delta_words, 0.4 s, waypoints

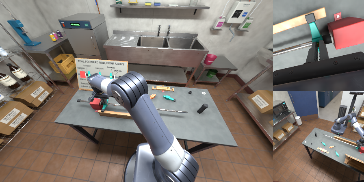R -244 583 411, 0 100 1, -99 -1 12, 8. Base. Head 8 48. Camera 1525, 0 74 67, 100 0 0

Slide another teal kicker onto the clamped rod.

R up 2 away 1 open 17 B500500500
